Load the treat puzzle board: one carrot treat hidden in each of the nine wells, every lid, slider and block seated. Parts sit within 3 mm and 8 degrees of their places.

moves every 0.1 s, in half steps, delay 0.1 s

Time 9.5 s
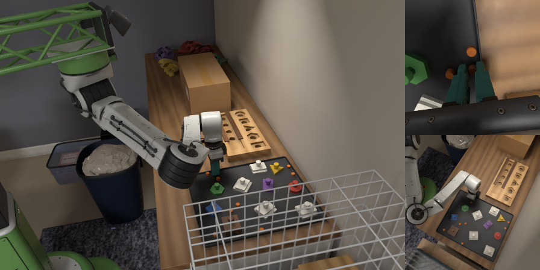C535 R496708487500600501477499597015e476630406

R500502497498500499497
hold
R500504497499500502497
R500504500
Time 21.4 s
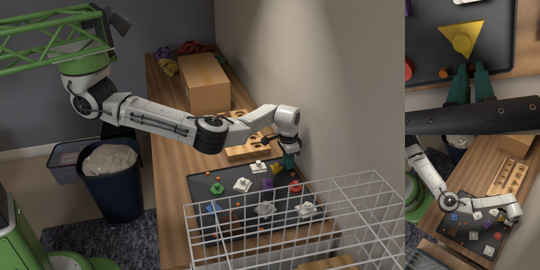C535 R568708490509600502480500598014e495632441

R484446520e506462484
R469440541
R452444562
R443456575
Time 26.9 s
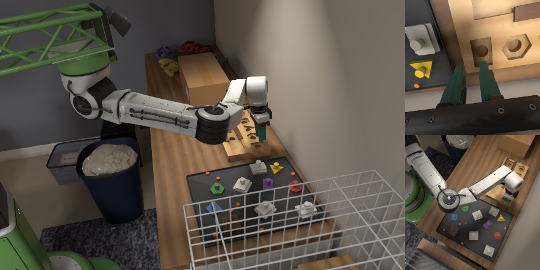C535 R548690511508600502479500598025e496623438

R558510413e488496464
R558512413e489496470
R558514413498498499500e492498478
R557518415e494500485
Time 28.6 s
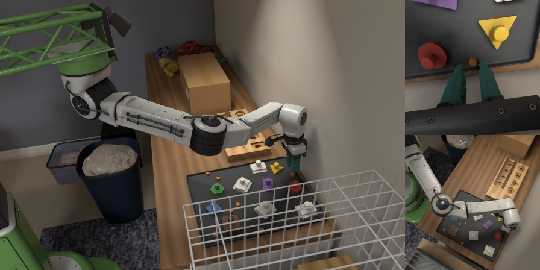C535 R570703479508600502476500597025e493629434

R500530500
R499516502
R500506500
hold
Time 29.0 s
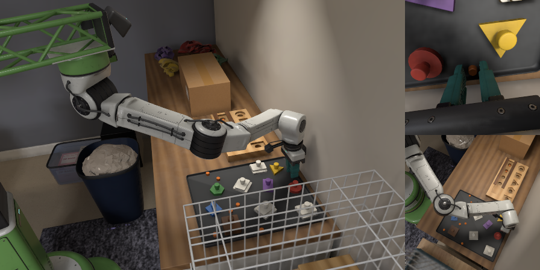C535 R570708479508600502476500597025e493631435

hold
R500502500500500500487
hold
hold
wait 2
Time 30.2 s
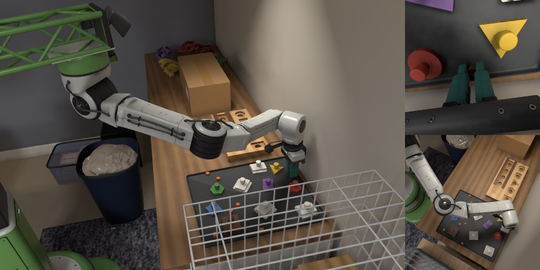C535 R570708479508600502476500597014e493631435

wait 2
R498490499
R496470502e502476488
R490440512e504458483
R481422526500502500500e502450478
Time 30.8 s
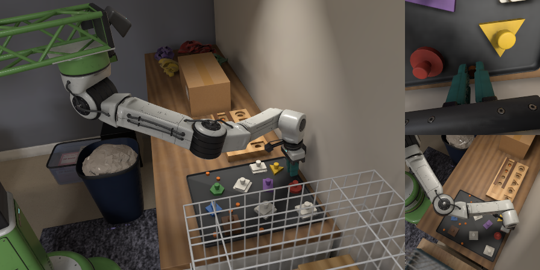C535 R569706479508600502476500597014e493629434

R466424545
R452434562
R441452575
R437466580e506476508
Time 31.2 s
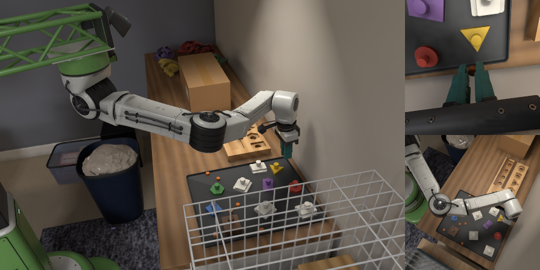C535 R561689489508600502477500597014e493621431

R435480586500502500500e509484518
R433488588e511494527
R432496589e512500533
R432502589e512502539
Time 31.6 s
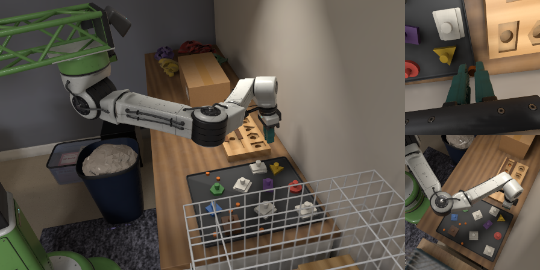C535 R547684507509600501478500598014e496619436

R430510588502502501500e513506544
R432512586e513506550
R435516586e512506554
R433520588
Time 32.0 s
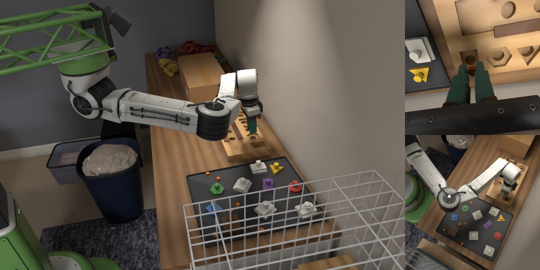C535 R535685524508600502479500598014e498620443

R432524586
R436528582500502500500
R442532574e503514562
R454532563
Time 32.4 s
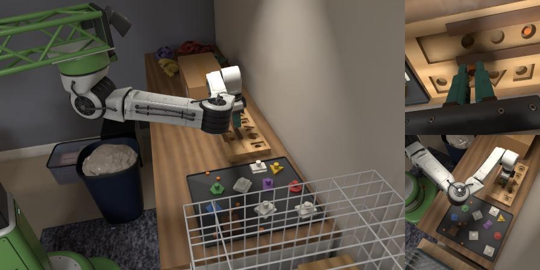C535 R520690541508600502480500598014e499625456

R469532541
R484530520
R495520506
R497508503
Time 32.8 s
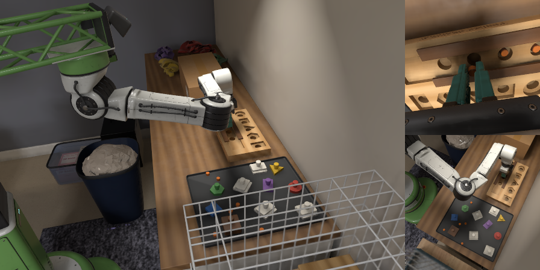C535 R513696551508600501480500598014e499628465

hold
hold
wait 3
R500502497
hold
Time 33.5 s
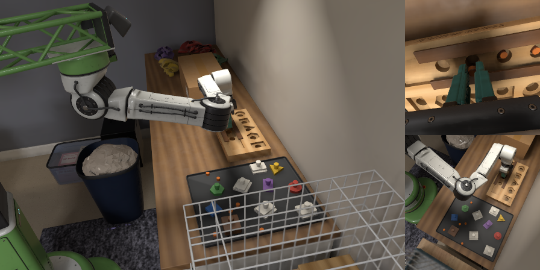C535 R513697551508600502480500598014e499629465

hold
hold
R500514500
R500526500
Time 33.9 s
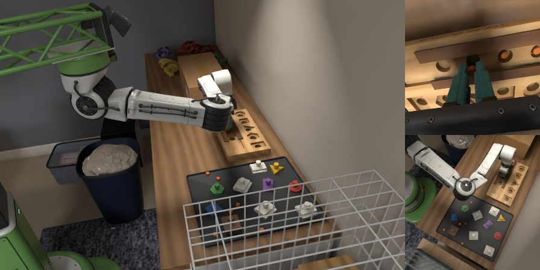C535 R513697551508600502480500598014e499629465

R500534500
R500532500
R500524500
R500514500500502500503
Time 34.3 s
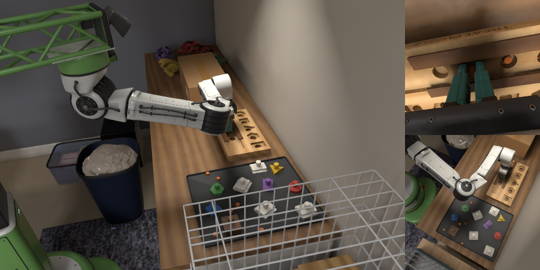C535 R513703551508600502480500598014e497633466

hold
R500502500500500500500
hold
hold
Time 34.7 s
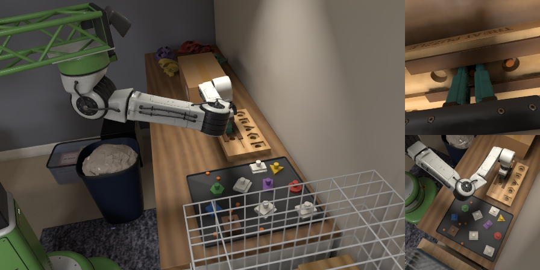C535 R513704551508600502481500598014e497634466

hold
hold
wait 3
R498486499e506482499
R498470496
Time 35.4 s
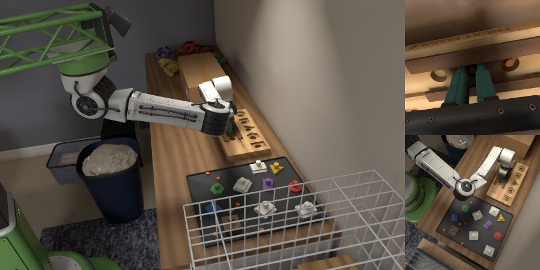C535 R513704551508600502481500598017e497634466

R493456471
R487454440500500503507
R483462414e499474413
R479476403499500504500e491480404
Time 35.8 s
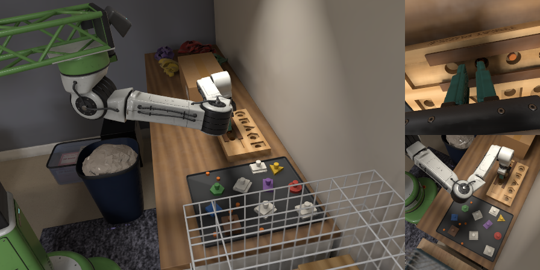C535 R512696545508600502481500598017e498629459

R477486396498502506500e483484401
R477492393e476486397
R477496393497500503500
R477500393499500504500
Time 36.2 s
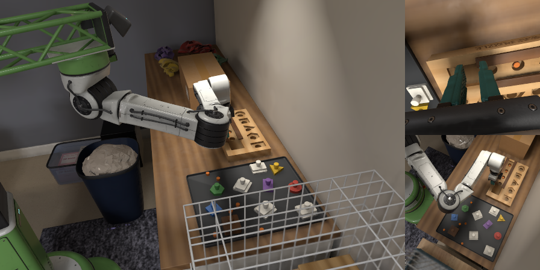C535 R507691521505600501481500598024e493626432

R477504393498500506500
R478506391
R478508394499502504500e442484406
R477512396499502504500
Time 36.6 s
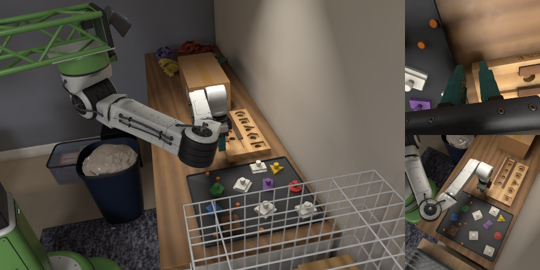C535 R503691501503600501481500598024e485626417

R478518407
R483522424499500504500
R489526450
R496528473
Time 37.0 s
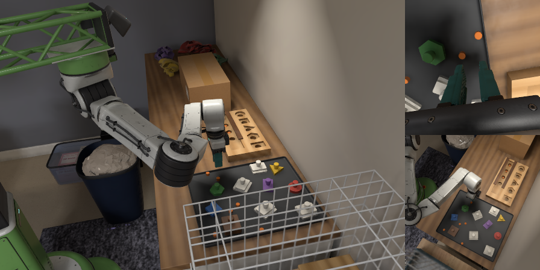C535 R499694482500600501482500598024e473624400

R498520490
hold
hold
R501518498
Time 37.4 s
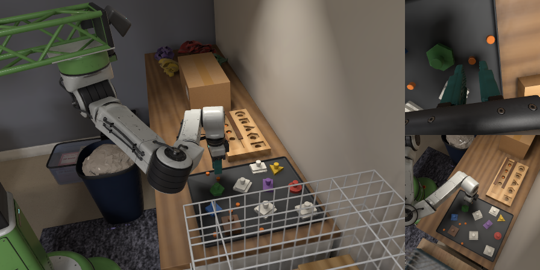C535 R498698478500600500482500598024e470626398

R501536496
R501546496
R501546498
R500534500e502508504
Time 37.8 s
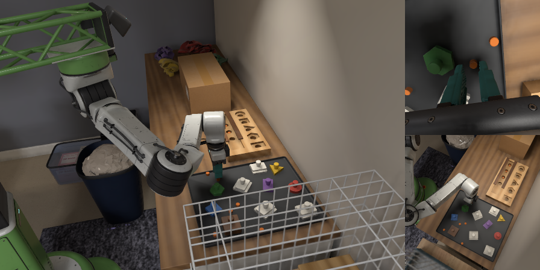C535 R498704477499600500482500598024e469630398

R499520502e503500503
hold
hold
R500502500
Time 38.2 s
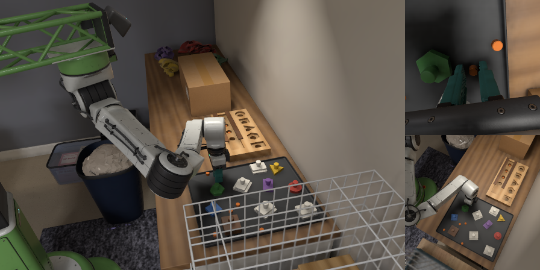C535 R498708478500600500482500598024e469631399

R500502500500500500488
hold
hold
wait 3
R500504500
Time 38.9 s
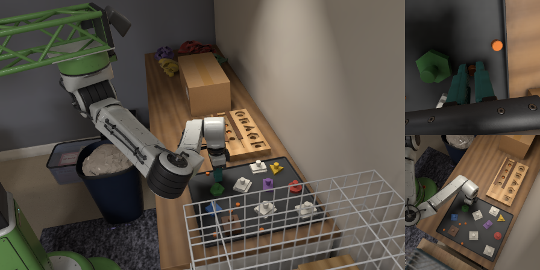C535 R498708478500600500482500598014e469631399

R500506500500500500497
R500508500
hold
hold
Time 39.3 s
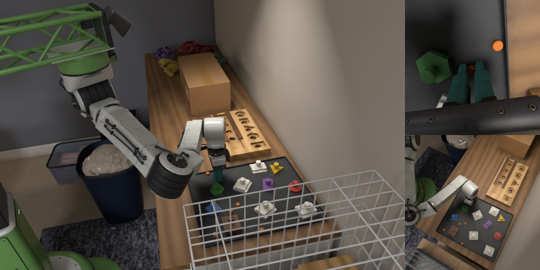C535 R498708478500600500482500598014e469632399

R499488502
R501468506
R508448528
R517438552
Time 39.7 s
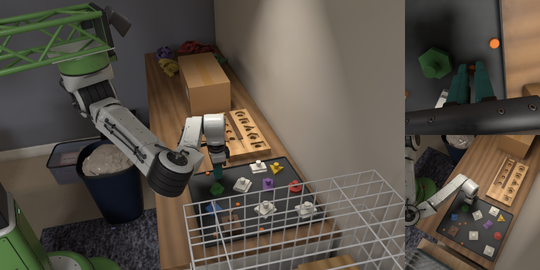C535 R499702480500600500482500598014e471629400

R525444577
R529454591e570474576
R531466601
R531474603
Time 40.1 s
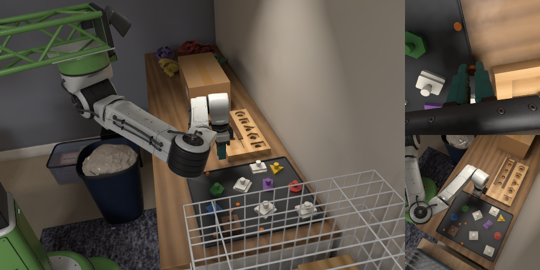C535 R504692495500600500482500598014e481625410

R532486606
R533492605
R533498605e541494601
R531506603e534494600
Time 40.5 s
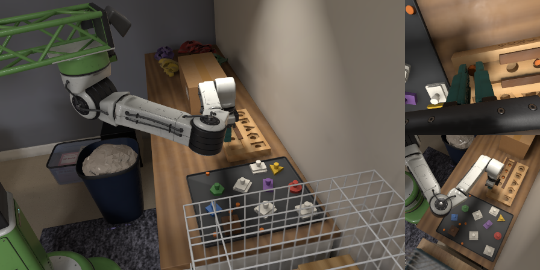C535 R510689518499600500482500598014e493625431

R528520592
R523530576
R516534547
R506534521
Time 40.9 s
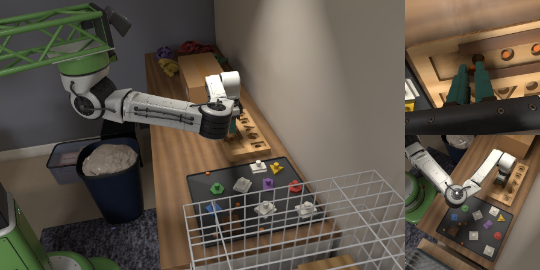C535 R516693536499600500482500598014e498626451

R503524503
hold
hold
hold
R500516500
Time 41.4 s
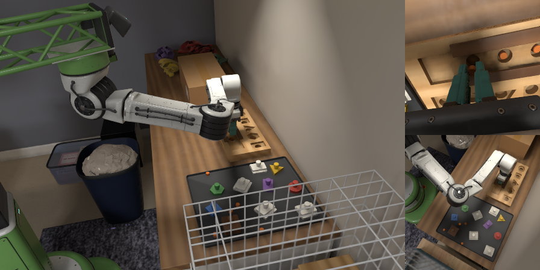C535 R516697537499600500482500598014e498629454

R499530502
R499536502
R500532500e499506504
R500524500
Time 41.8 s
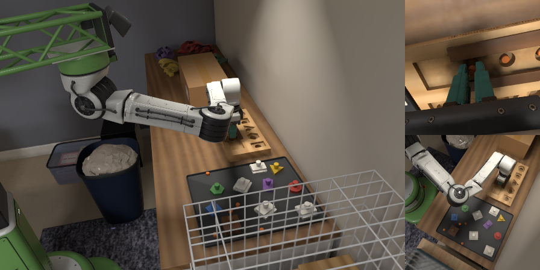C535 R516701537499600500482500598014e497632454

R500514500500500497504
hold
R500502500500500500500
hold
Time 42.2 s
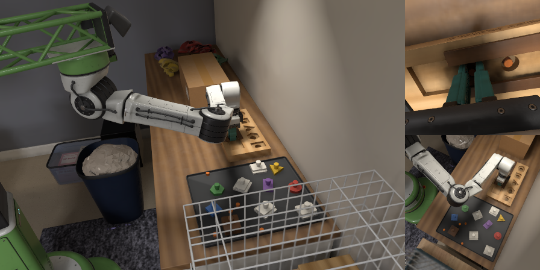C535 R516705537501600500482500598016e497632455

hold
hold
hold
R500488500
R499470494
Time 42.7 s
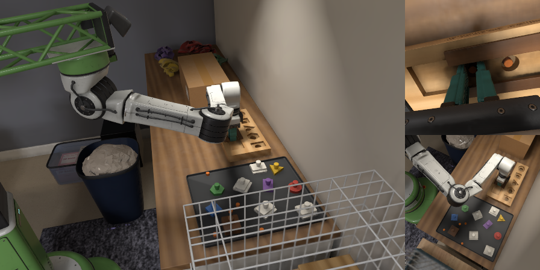C535 R516704537500600500482500598018e497632455

R499454473
R498448449500500500507
R499456422500502500500e491468420
R498468405e482472408
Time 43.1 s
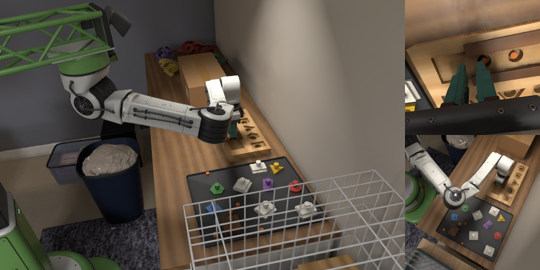C535 R516694527500600500482500598018e497627444

R495480395e473478403
R495488395499502502500e468480407
R497494394
R497498394
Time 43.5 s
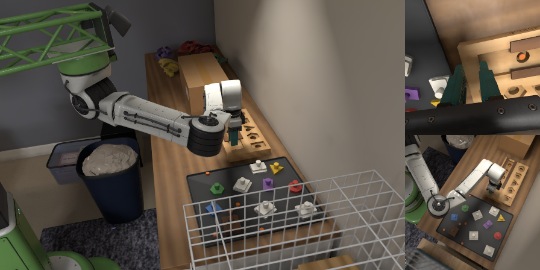C535 R516690508500600500484500599025e492624429

R497502394500502500500
R497502394e445486416
R497504394499502502500e444482423
R497506394499502502500e440484428
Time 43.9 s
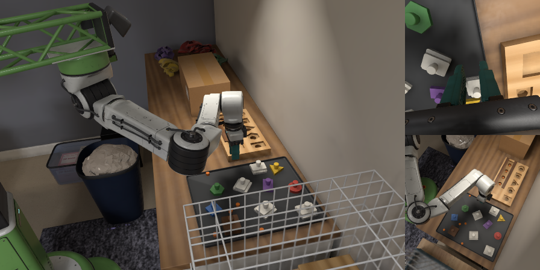C535 R515690483500600500485500599025e478622406

R497510394e437488432
R497512394500502500500e434492438
R498516395e433490443
R497518397500502500500
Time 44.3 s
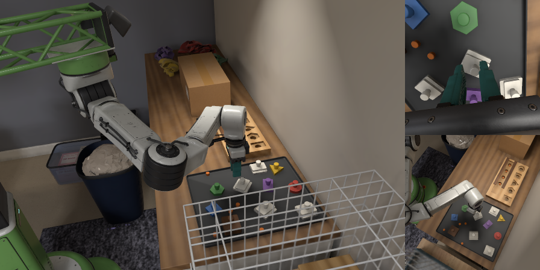C535 R515692463500600500486500599025e468621395

R498520408
R498524423500502500500
R498528449
R499526473
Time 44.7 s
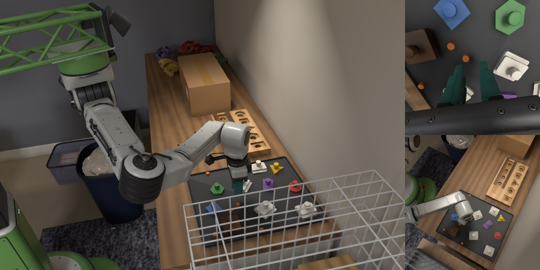C535 R514697444500600501487499599025e454621385

R499518492
hold
hold
hold
R502518501
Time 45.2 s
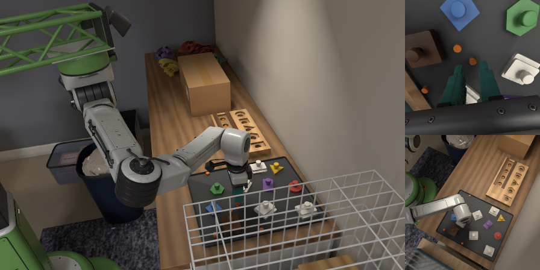C535 R514699443500600501487499599025e453623385

R503534500
R503542500e503516505
R500542500e502514504
R499530502
